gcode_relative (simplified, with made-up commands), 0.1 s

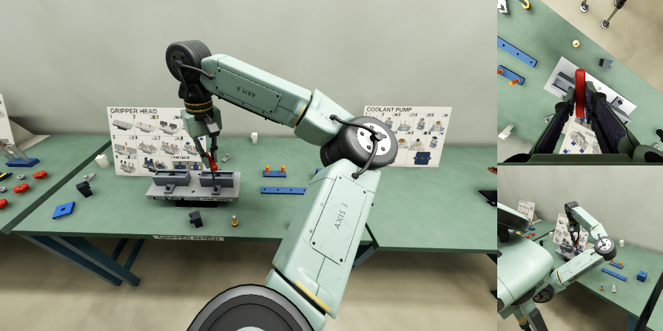R 623 128 233, 0 0 -100, -55 84 0, 15. Base. Head 1 41. Camera 241 2 538, 76 2 -65, 2 -100 0

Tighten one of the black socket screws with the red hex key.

G91 G1 X0.0 Y0.0 Z0.0 A0.0 B0.0 C0.0 S0.0
